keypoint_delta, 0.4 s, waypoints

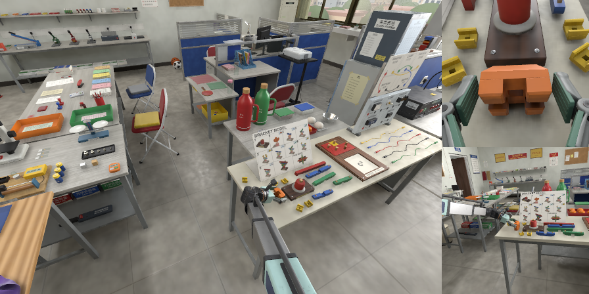R 320 878 677, 81 44 39, 43 0 -90, 78. Base. Camera 926, 0 63 78, 100 0 0

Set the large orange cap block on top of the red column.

R500517500500500500500500500 B500500500
